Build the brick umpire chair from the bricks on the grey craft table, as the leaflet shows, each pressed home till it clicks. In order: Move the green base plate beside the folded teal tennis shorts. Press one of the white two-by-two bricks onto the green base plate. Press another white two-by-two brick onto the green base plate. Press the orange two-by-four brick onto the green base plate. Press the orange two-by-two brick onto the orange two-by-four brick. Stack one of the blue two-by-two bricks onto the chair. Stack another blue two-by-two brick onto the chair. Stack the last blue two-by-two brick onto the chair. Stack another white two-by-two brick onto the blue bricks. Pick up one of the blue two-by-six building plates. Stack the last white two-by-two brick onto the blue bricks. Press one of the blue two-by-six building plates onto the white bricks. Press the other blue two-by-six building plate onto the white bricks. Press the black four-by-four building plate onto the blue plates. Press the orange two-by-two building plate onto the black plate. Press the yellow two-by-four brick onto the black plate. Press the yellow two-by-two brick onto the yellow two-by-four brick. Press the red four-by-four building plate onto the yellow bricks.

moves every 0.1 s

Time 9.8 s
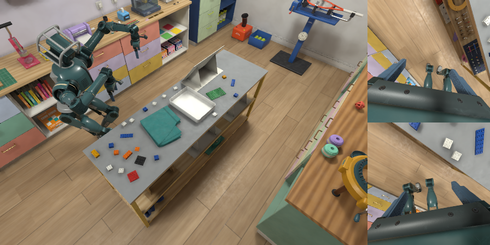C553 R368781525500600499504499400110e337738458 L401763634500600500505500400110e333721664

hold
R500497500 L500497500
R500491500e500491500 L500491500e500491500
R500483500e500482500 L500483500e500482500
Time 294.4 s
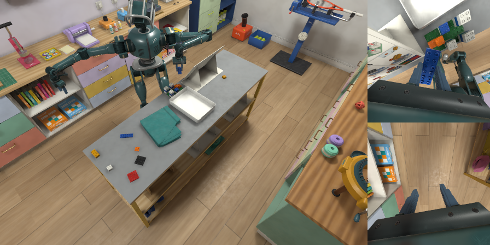C553 R243810562500600500588500453054e287758626 L489789609500600500401500489031e547733658

B518477512
B517479511
B515482510
B513484509
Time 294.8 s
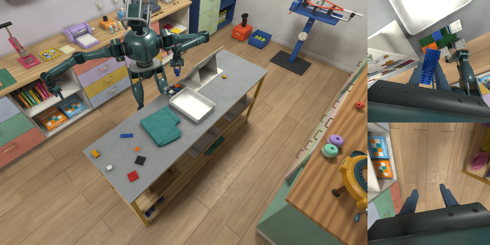C553 R241810546500600500590500456054e282758611 L484789601500600500401500486031e541733653

B511487507
B509490505
B506493504
B503495503
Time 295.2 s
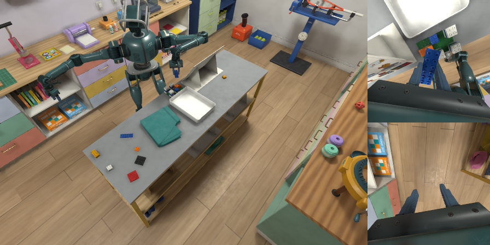C553 R240810539500600500590500457054e280758603 L483789598500600500401500484031e538733649

hold
hold
hold
hold
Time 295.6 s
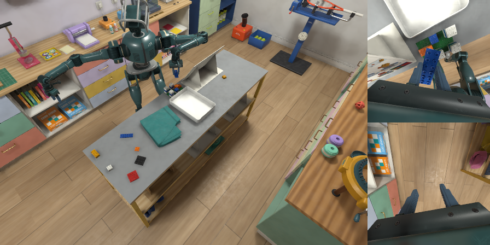C553 R240810539500600500591500457054e280758602 L482789598500600500401500484031e538733649

hold
B500499501
B500497507
B499493515
B498488523
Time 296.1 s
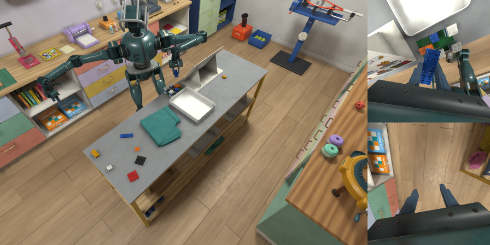C553 R241810535500600500591500459054e279758599 L482789599500600500402500482031e536733652

B498484531
B498481538
B498478545
B498475551
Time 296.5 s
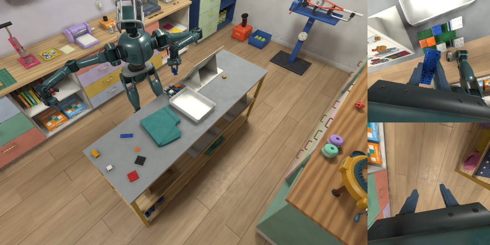C553 R248810511500600500596500472054e277758583 L479789607500600500405500469031e527733664

B498472557
B498469563
B498467566
B498465571
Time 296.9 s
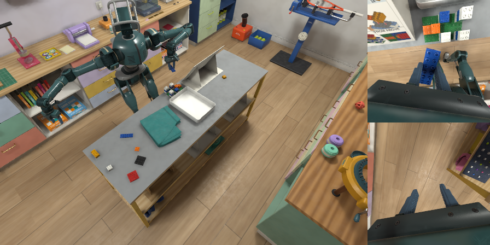C553 R265810478500600500600500491054e279758555 L472789618500600500413500451031e508733683

B498464573
B498463576
B497462577
B497462577
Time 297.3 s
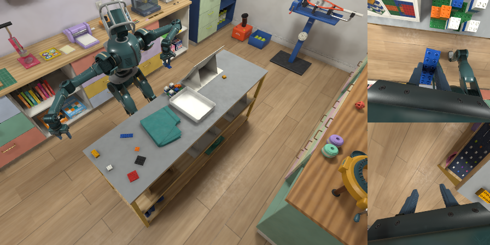C553 R288810448500600500599500512054e288758523 L462789627500600500425500434031e482733700

B498463575
B498464574
B498465572
B498466569
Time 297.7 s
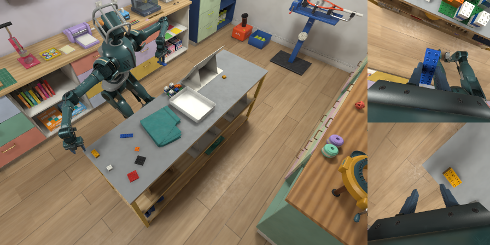C553 R321810421500600500594500534054e304758494 L450789635500600500442500419031e452733710

B498468565
B498471559
B498473554
B498476548
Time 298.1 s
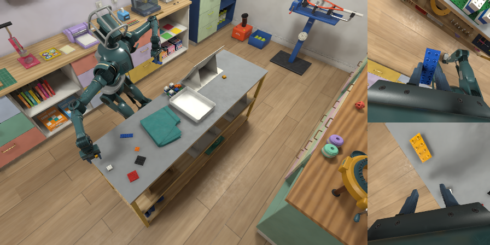C553 R356810403500600500585500553054e322758473 L438789639500600500460500408031e427733713

B498480541
B498484534
B498488526
B499491519
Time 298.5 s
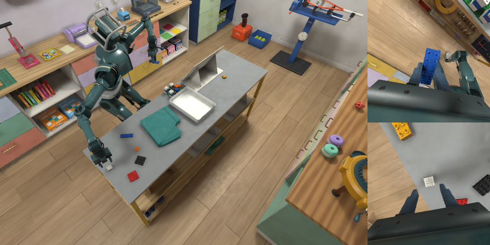C553 R373810398500600500579500561054e334758463 L432788641500600500469500405031e412733713

B499495510
hold
hold
hold
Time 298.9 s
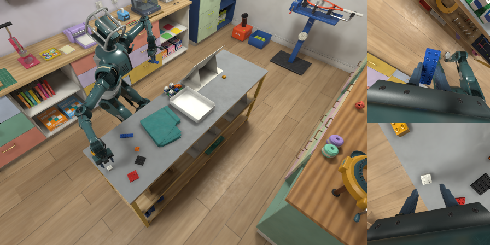C553 R375810398500600500579500562054e336758462 L431789641500600500470500405031e410733713

hold
hold
R498508500
R497516499
R496518499
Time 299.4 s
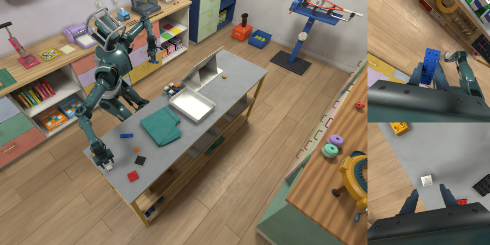C553 R374813397500600500579500562054e336759462 L431789641500600500470500405031e410733713

R497514499500501500500
R498508500
hold
R500500500
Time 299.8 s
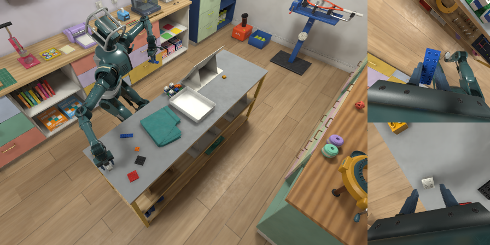C553 R373818397500600500579500561054e335759462 L431789641500600500470500405031e410733713

hold
hold
R498505503
R496510505
R496510503
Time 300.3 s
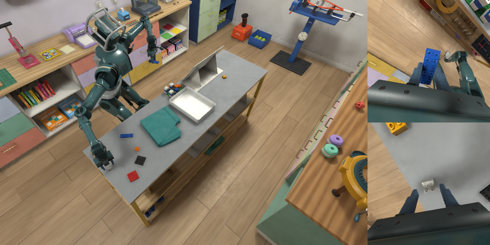C553 R372821398500600500579500561054e334760462 L431789641500600500470500405031e410733713

R499509501
R500511500e501505501
R500513500e502505500
R500511500e502504500
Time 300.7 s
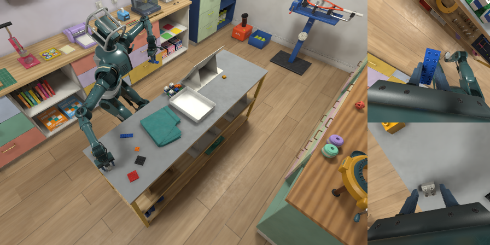C553 R372825398500600500579500561054e334761463 L431789641500600500470500405031e410733713

R500506500
R500502500
hold
hold
R500500500500500500468
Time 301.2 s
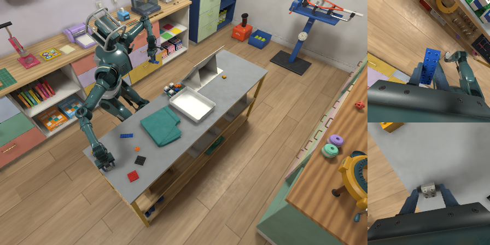C553 R372827398500600500579500561054e335762463 L431789641500600500470500405031e410733713

hold
hold
hold
hold
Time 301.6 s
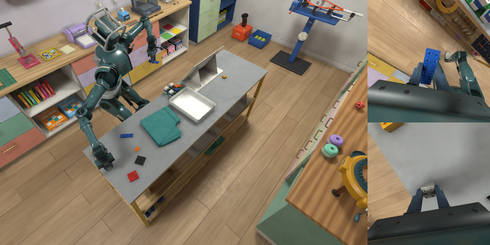C553 R372827398500600500579500561031e335762463 L431789641500600500470500405031e410733713

hold
R500500500500500500491
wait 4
R500491500
R502482504
R512477519500499500500
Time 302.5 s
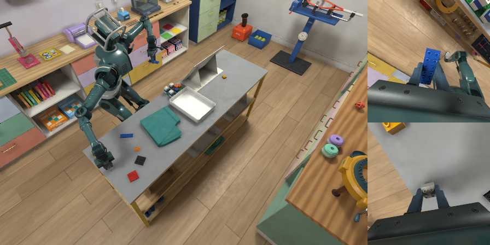C553 R372824399500600500579500561030e333761463 L431788641500600500470500405031e410733713

R522475535e483502508
R529481547501499500500e484505509
R532489553501499500500e489506507
R534494555501499500500e493505505
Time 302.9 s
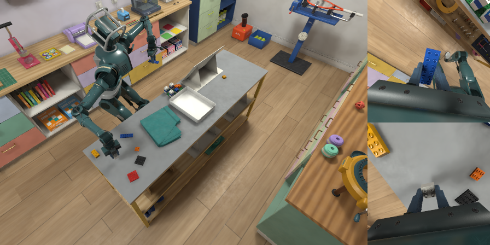C553 R384814418499600499578501562030e326763466 L431788641500600500470500405031e410733713

R535496556501498499500e498503502
R535497557e503501499
R535497557502499500500e508498495
R535496557502499500500e513497492
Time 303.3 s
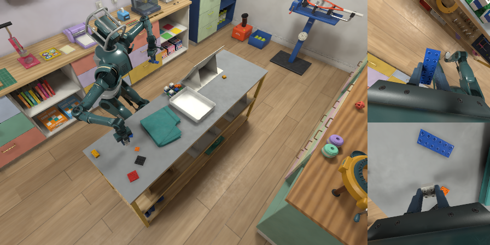C553 R398812443500600499577501564030e327763466 L431789641500600500470500405031e410733713

R534497556501498500500e519493489
R535497557e526489486
R535497557502499500500e532487485
R535496557e540481484
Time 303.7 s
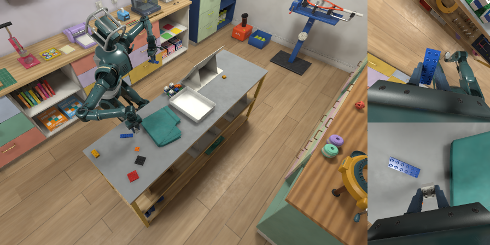C553 R413811467499600499575501566030e339759461 L431788641500600500470500405031e410733713

R534496555501498499500
R534496556501498500500
R534496557
R534497556501499500500
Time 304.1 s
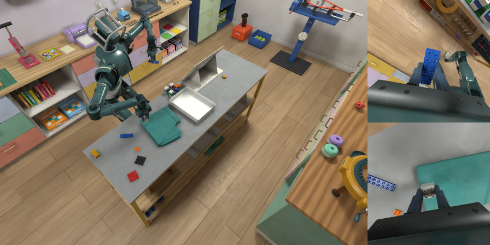C553 R428809492499600499574501567030e363746456 L431788641500600500470500405031e410734713

R534497556501498500500
R535496557e569472516
R535496556501499500500e567474524
R534496555
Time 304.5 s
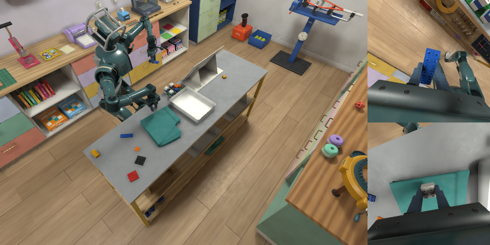C553 R442807517499600499572501569030e393734464 L431788641500600500470500405031e410733713

R535496556501499499500
R536496556501498499500
R535496556
R535496556501499500500e545495548
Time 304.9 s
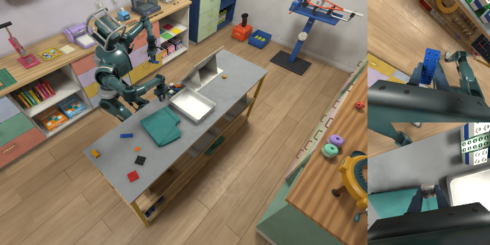C553 R457806542499600499571501570030e417731482 L431788641500600500470500405031e410733713

R535496554501498500500
R536496555
R535497555500499499500
R532499550
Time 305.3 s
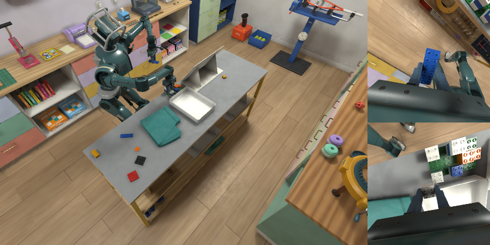C553 R471804566499600500569501572030e432731505 L431789641500600500470500405031e410733713

R529501544500499499500
R522506534
R515510523501499499500
R509508511
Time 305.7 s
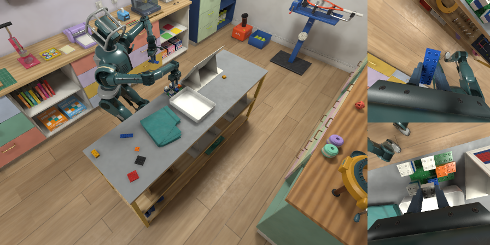C553 R481807582499600500569501573030e437736523 L431789641500600500470500405031e410733713

hold
R501500500
hold
hold
R503502500498500499500
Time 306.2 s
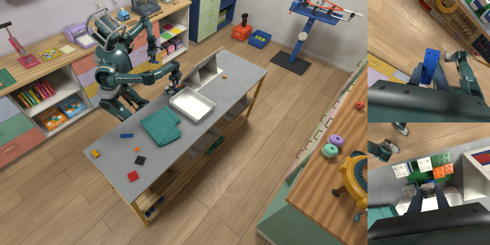C553 R481807583500600500568500573030e437736524 L431789641500600500470500405031e410733713

R506504500497500498500
R504507500
R501510500
R500512500
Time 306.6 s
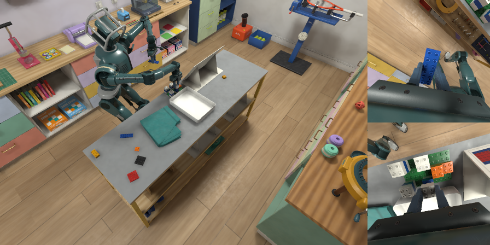C553 R483810583501600498568501573030e438738526 L431789641500600500470500405031e410733713

R500511500
R500506500
hold
R500500500
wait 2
R500501500
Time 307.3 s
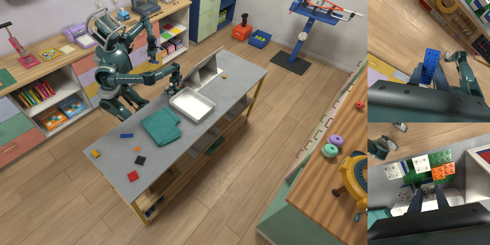C553 R483813583501600498568501573030e438739526 L431789641500600500470500405031e410733713

R500502500
R500503500
R500504500
R500506500
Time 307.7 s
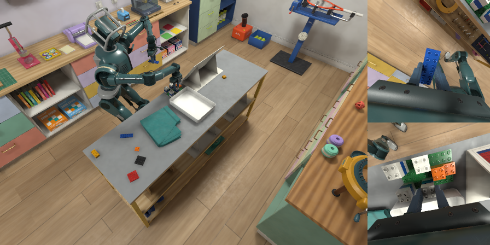C553 R483814583501600498568501573030e438740526 L431788641500600500470500405031e410733713

R500509500
R500511500
R500511500
hold
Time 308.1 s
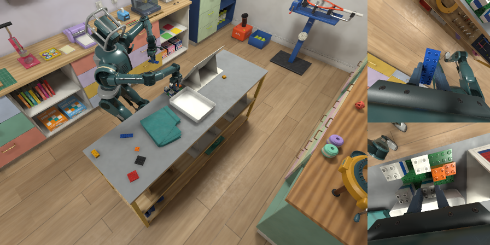C553 R483815583501600498568501573030e438740527 L431788641500600500470500405031e410733713

hold
R500506500
R500502500500500500512
R500501500
hold
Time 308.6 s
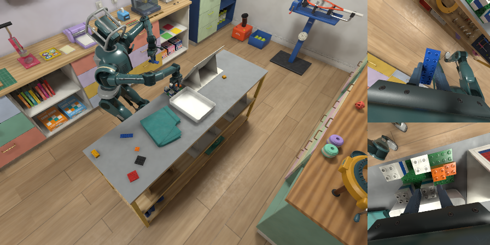C553 R483815583501600497568501573040e438741527 L431789641500600500470500405031e410733713

R499499500
R500498500
R500492500501500501500
R499484499502499501500 L501499499500499500500
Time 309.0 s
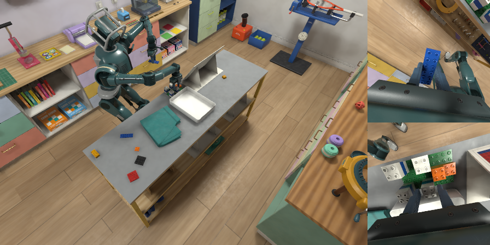C553 R483814583501600498568501573042e438740526 L431788641500600500470500405031e410733713

R493475492502497501500 L505494492500494500500
R485469482501495501500 L510489482500488500500
R475474469500493500500 L518495471500483500500
R466484459500492500500e481480451 L523505462500479500500
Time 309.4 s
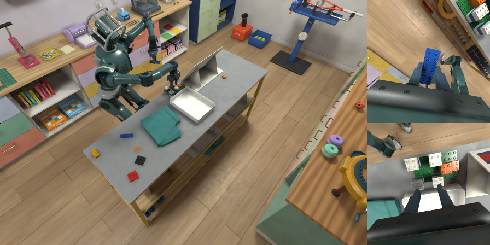C553 R476802575500600500563500578042e435732514 L436786633500600500486500401031e418730706

R463493454500491500500 L526513457500476500500
R462497453500491501512 L527516455500475500500
R461499453500492501500 L528518454499474500500e530499456
R462501454500492501500 L528519455499474499500
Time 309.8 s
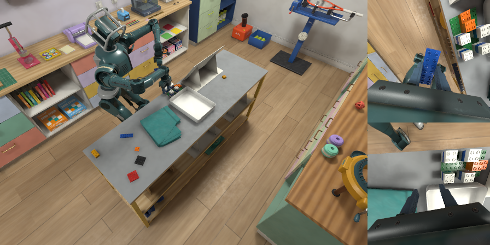C553 R461800554501600500552499585054e423728491 L448792614499600500524500403031e434728687

R464504457499492501500 L528520455500474499500
R469507463499493501500 L527520456500475500500
R477511472500494501500 L525521460499477500500
R485513481500495500500 L521521465499479499500
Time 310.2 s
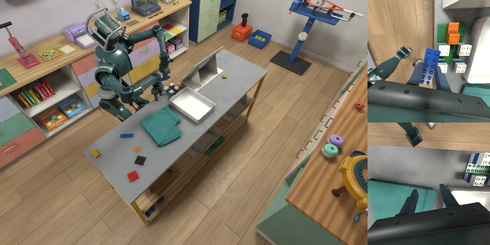C553 R447803538500600501543500590054e409731475 L460801595499600500558501419031e443732667

R493509491 L515520475500483499500
L510518485500488499500
L506511493499494499500
hold
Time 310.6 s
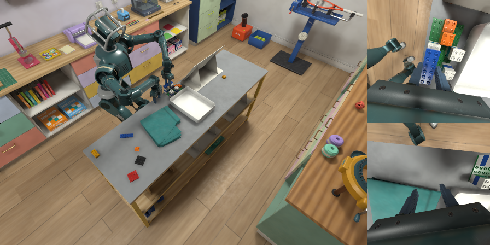C553 R446805535500600500541500591054e407732473 L465808588500600500572500431031e446737658

L500500500500500500500
hold
hold
hold
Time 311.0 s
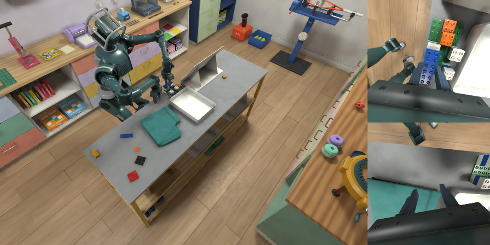C553 R446805535500600500541500591054e408732473 L465808587500600500573500431031e446737658

L504503503500499500500
L507506505
L505507504500499500500e500500501
L501506502
